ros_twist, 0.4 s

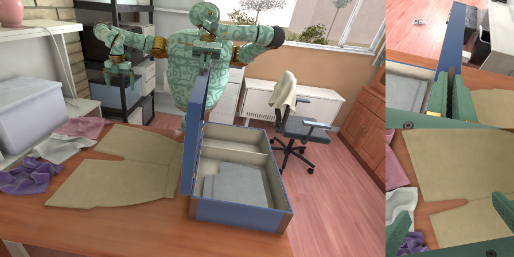R 384 -360 333, 0 1 -100, 0 100 1, 110. L 547 41 509, 86 -2 -51, -3 -100 0, 8. Base. Camera 1313 52 709, -85 -3 -52, -9 99 9

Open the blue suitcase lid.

right_twist: {linear: {x: 0.000, y: 0.000, z: 0.000}, angular: {x: 0.00, y: 0.00, z: 0.00}}
right_gripper: {position: 0.110}
left_twist: {linear: {x: 0.000, y: -0.012, z: 0.001}, angular: {x: 0.04, y: 0.01, z: 0.00}}
left_gripper: {position: 0.007}
cmd_vel: {linear: {x: 0.000, y: 0.000}, angular: {z: 0.000}}
